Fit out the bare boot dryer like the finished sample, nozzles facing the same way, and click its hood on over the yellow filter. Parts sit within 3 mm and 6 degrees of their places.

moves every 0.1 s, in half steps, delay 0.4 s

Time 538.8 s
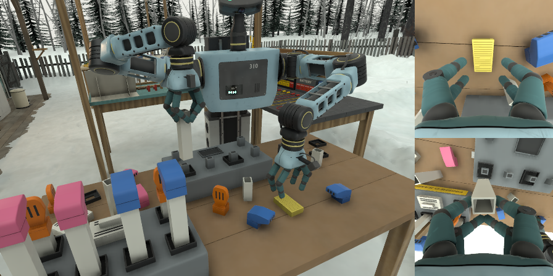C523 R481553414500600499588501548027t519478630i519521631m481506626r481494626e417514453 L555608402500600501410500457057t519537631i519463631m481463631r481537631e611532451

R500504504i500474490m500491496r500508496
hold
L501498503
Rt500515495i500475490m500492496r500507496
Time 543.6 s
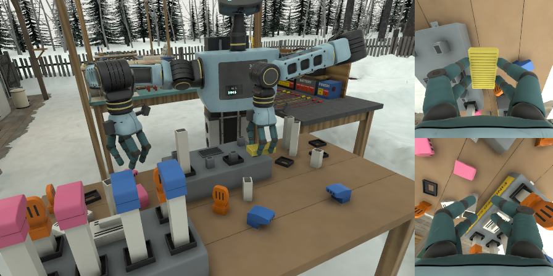C523 R444574391501600501584500446025t519479631i519520631m481521631r481480631e410528459 L538581423501600500524500403039t519527630i519471631m481471631r481527631e607514453

hold
hold
B495495503
B487486508
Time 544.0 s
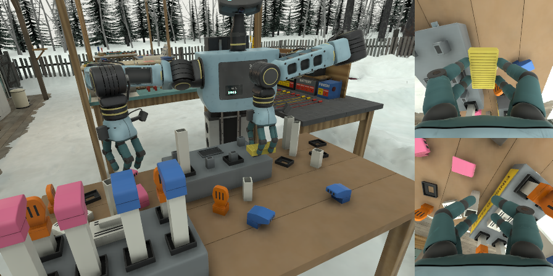C523 R442575390500600500582500442025t519479631i519520631m481521631r481480631e410528459 L538581423501600501523500403039t519527630i519471631m481471631r481527631e607514453

B477476514
L493496508498500499500 B469467519
B462460523
B458455525
B457453527
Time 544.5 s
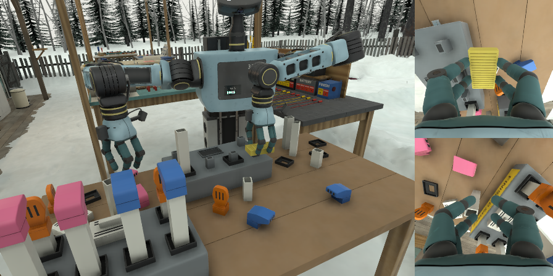C523 R440575392500600500583501444025t519479631i519520631m481521631r481480631e405528461 L535582427500600501525501403039t519527630i519471631m481471631r481527631e603513458

B457453527
B459456526
B463461523
B470467519
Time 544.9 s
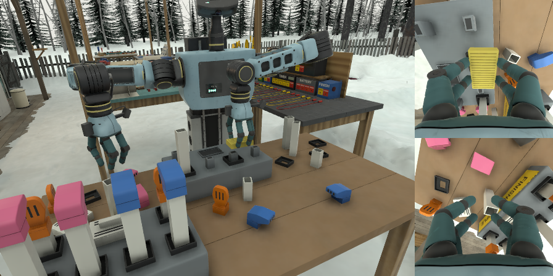C523 R426575398500600500587500450025t519479631i519520631m481521631r481480631e388528464 L518581440500600500532500405039t519527630i519471631m481471631r481527631e585513476

B478476514
B487486508
hold
hold
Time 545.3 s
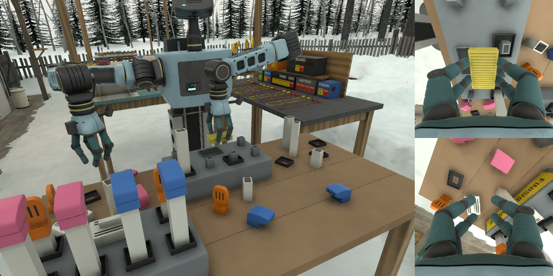C523 R415575403500600500590500456025t519479631i519520631m481521631r481480631e372528465 L503581451501600500539500408039t519527630i519471631m481471631r481527631e568514491

hold
hold
hold
hold
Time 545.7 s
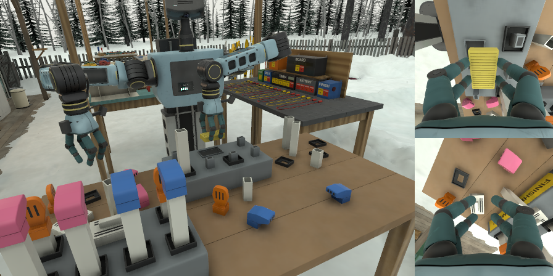C523 R413575404500600500591500458025t519479631i519520631m481521631r481480631e369528465 L501582453500600500540500408039t519527630i519471631m481471631r481527631e564514494

hold
R504498501
hold
hold
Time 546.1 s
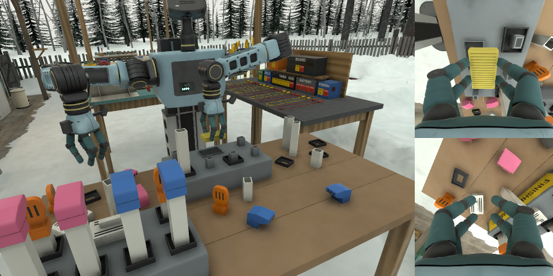C523 R412575404500600500591500458025t519479631i519520631m481521631r481480631e368528466 L500581453501600500540500408039t519527630i519471631m481471631r481527631e564513494

hold
R491514495 L497514509496500500500
R482532485 L492532516493500502500t500480494i500534486m500534486
R470558472 L489550524490500503500
R459576461 L485558529489500502500
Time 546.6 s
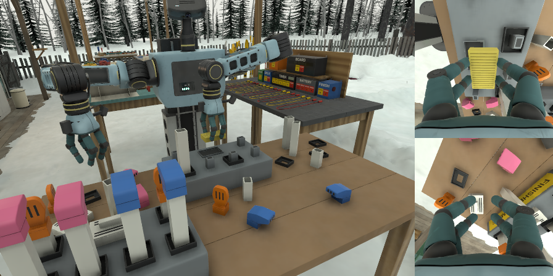C523 R413575403500600500591500458025t519479631i519520631m481521631r481480631e369528466 L501582453500600500540500408039t519527630i519471631m481471631r481527631e564514494

R449592453 L486554527489500502500
R443598451 L488542521491502501500
R445592454 L493526514
R453580459
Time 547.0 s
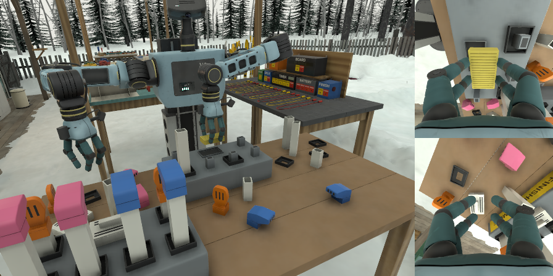C523 R409582400500600501591500458025t519479631i519520631m481521631r481480631e369529465 L499587455500600497540497408039t519527631i519471631m481471631r481527631e565515494

R464562470
R476544478e513514481
R485524488
hold
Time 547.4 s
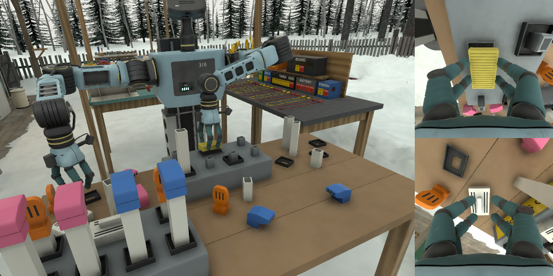C523 R400597392501600501591500458025t519479631i519520631m481521631r481480631e372530461 L497594458499600492539493408039t519527631i519471631m481471631r481527631e564517493

hold
hold
hold
R501514503 L503506503t500476492i500539482m500539482r500463483
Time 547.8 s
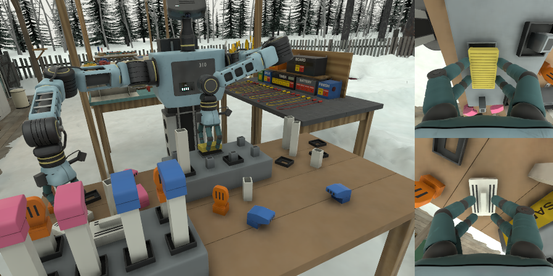C523 R396605388500600501591500458025t519479631i519520631m481521631r481480631e373531459 L497594458499600492539493408039t519527631i519471631m481471631r481527631e565517493

R501532503 L503514503497498501500t500465483i500552465m500552465r500449466
R501540503 L503516503t500463482i500554463m500553463r500448464
R501538503t500504500i500495500m500495500r500505500 L501512503t500463481r500448463
R503528503 L502506505i500553462m500553462
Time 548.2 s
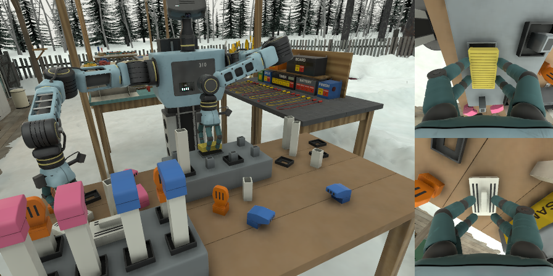C523 R396605388500600500591500458025t519479631i519520631m481521631r481480631e373532459 L497594458499600492539493408039t519527631i519471631m481472631r481527631e565517493

R503520503t500504500i500495500m500495500r500505500 L503504510
Rt500504500i500495500m500495500r500505500 L505502510
Rt500504500i500495500m500495500r500505500
Rt500504500i500495500m500495500r500505500 L502502505504500500500
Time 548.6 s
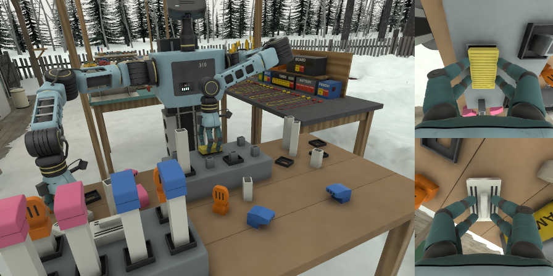C523 R396612388500600501591500458019t519482631i519517631m481518631r481483631e375533458 L497597458499600491540492409038t519526630i519472631m481472631r481527631e565518493

Rt500504500i500499500m500497500r500501500 L501504503507500498500
Rt500506498i500489496m500489496r500511496 L502508501511500498500
Rt500520490i500468481m500469481r500531481 L501508498513500499500
Rt500531479i500455461m500455462r500545462 L501508498513500499500
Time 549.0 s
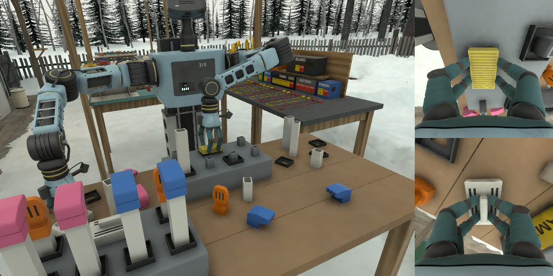C523 R396613388500600500591500458011t519486631i519513632m481514632r481487632e375533457 L498597459499600491540492409038t519526630i519472631m481472631r481527631e565518493

Rt500534475i500453454m500453454r500547454 L501506498509500499500
Rm500453455r500547455
Rt500532476
Rr500546456
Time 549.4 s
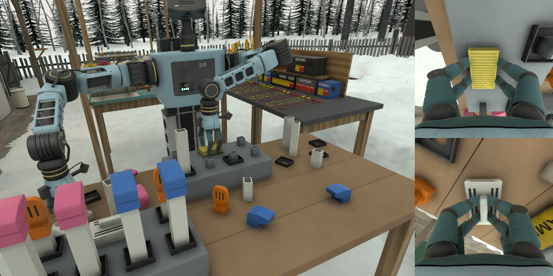C523 R396614388500600500591500458006t519489630i519511631m481511631r481489631e375533458 L498598459500600498540498408038t519526630i519472631m481472631r481527631e564520492

Rt500532477
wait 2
R500476504499498502500 Lt500480493i500533487m500532487r500469487
R504456508499496502500 Lt500501500i500501500m500501500r500500499
R516438521498486499500 Lt500502500i500498500m500498500r500502500
R532432540498474499500 Lt500503500i500496500m500496500r500504500
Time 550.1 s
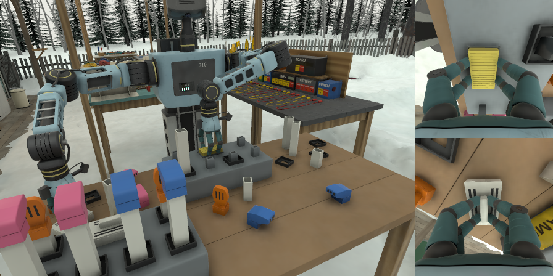C523 R396614388500600500591500458006t519489629i519511631m481511631r481489630e375533458 L498599458500600500540500408038t519526630i519472631m481472631r481527631e563521491

R555436569498454499500 Lt500506500i500493500m500493500r500507500
R575442592500436500500 L501496503t500507500i500493500m500493500r500508500
R591448606501424498500 L505478504500500500500i500496500m500496500r500505500
R600450609501418498500 L511458504
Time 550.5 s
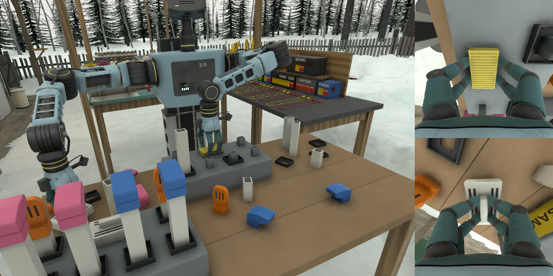C523 R398606391500600499593500464006t519489629i519511631m481511631r481489630e372532461 L498599458500600500540500408044t519530630i519469631m481469631r481530631e563521491

R607450610501416496500 L531444509
R609450608501416498500 L555442514500502500500t500504500i500496500m500496500r500504500
R613450604501416496500 L592452521
R616452600501414496500 L622462528500504500500
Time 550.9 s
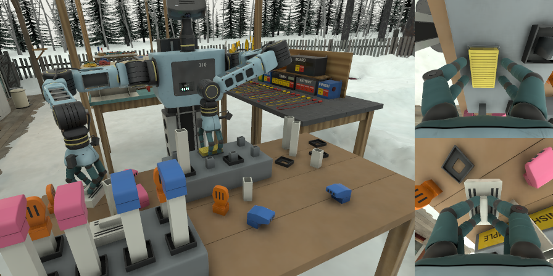C523 R412597406501600498600499502006t519489629i519511631m481511631r481489630e366533468 L498596459500600500540500408056t519536630i519464631m481464631r481536631e564519492

R620452596503414497500e530468460 L644472532
R621452594503414497500 L651474535500504500500
R623454588503414497500 L653476535501504498500e587500611
R626460587503412497500 L653476535501504498500e575504615
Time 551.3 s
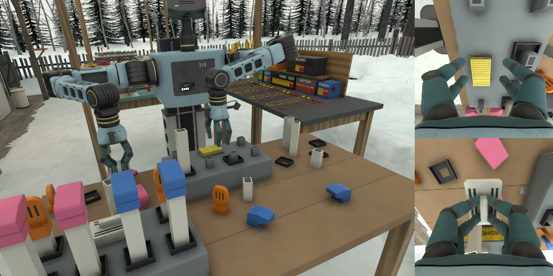C523 R430588422503600499588498547006t519489629i519511631m481511631r481489630e367532468 L511588461500600500539500408063t519540630i519461631m481461631r481539631e575516500

R632472583503412497500 L653476535501504498500e563510617
R637482578503412497500 L653478535501504498500e553518616
R641490575505412498500 L655478536501504498500e543522614
R645494570505412498500 L655478536501504498500e531524605
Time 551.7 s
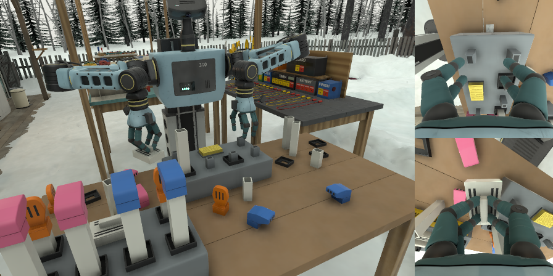C523 R450581436503600501555497583006t519489629i519511631m481511631r481489630e375525458 L536584466499600500537500407064t519540630i519460631m481460631r481540631e590515519

R642496565505414498500 L655478536501504498500e522526596
R636500559503418497500 L653478535501504498500e515526587
R614514549504432495500 L654484533501504498500e509524574
R589530537503448497500 L653492535501504498500
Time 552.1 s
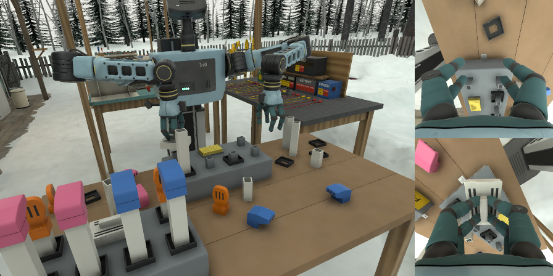C523 R473579448502600504509496600006t519489629i519511631m481511631r481489630e395516445 L561580471499600500535500406064t519540630i519460631m481460631r481540631e599519538

R557542523503466497500 L651504535501504496500
R534544512501480496500 L646516532501504496500
R515532506 L620542527
R505516504501496498500 L592568521
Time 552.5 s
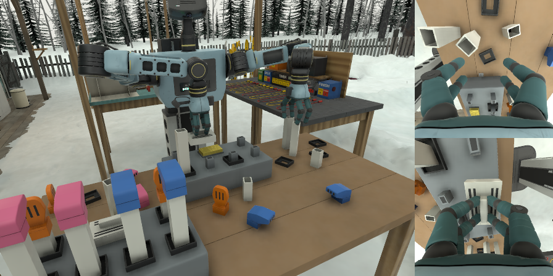C523 R493580456500600507468494595006t519489629i519511631m481511631r481489630e418515439 L587577477499600499532500405064t519540630i519460631m481460631r481540631e601523552

L556602514500502496500
L533624508
L513626505e502516484
L504614501
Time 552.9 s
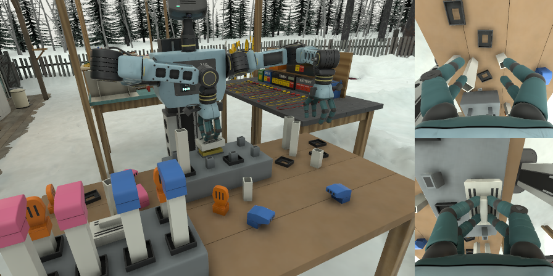C523 R497586458501600507460493591006t519489629i519511631m481511631r481489630e423518438 L608583481499600500531500405064t519540630i519460631m481460631r481540631e601527557

L499590502
L497566501
L499538502
L497518501
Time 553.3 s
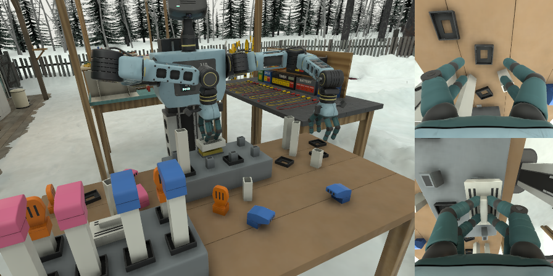C523 R498586458501600508460493591006t519489629i519511631m481511631r481489630e423518438 L612602482500600500530500405064t519540630i519460631m481460631r481540631e602530556

L497506501500500500500
L497500501
hold
Rt500531478m500454454
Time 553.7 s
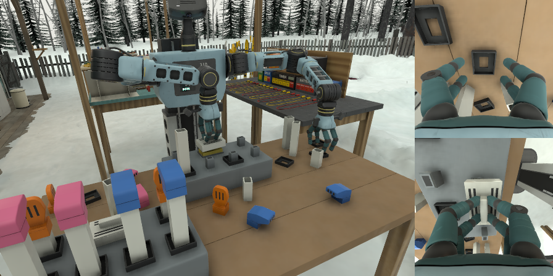C523 R498586458501600508460493591006t519489629i519511631m481511631r481489630e423518438 L612611482500600500530500405064t519540630i519460631m481460631r481540631e602532554

hold
R497500501
R496500500 L494498500
R494500498
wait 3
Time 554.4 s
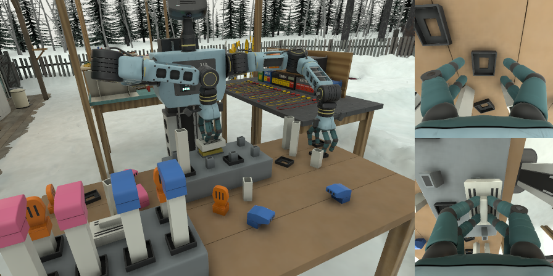C523 R498586458501600508460493591006t519489629i519511631m481511631r481489630e423518438 L612611482500600500530500405064t519540630i519460631m481460631r481540631e602532554

hold
R496510500503502499500 L497514501
R494520498 L497530501
R494526498 L497540501
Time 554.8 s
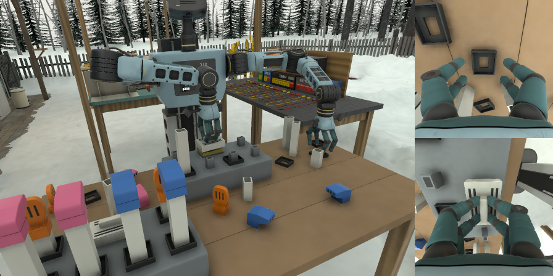C523 R497586457501600508460493591006t519489629i519511631m481511631r481489630e423518438 L612612482500600500530500405064t519540630i519460631m481460631r481540631e602532554

R496524499 L497536501t500494500i500505500m500505500r500495500
R496518500 L497528501t500494500
R497512501 L497518501t500494500i500505500m500505500r500495500
R499506504 L497510501t500495500i500505500m500505500r500495500
R500504506 Lt500495500i500505500m500505500r500495500
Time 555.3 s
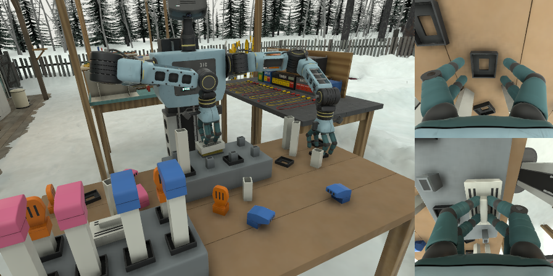C523 R497589457501600509461492592006t519489629i519511631m481511631r481489630e422520438 L612616482500600500530500405064t519540630i519460631m481460631r481540631e602533552

R499502508 Li500505500m500505500r500495500
R499502508 Lt500501500i500500501m500500501r500495500
R500502506498500499500 Lt500493499i500512498m500512498r500488498
R498504506496500500500 Lt500476493i500536487m500536487r500466488
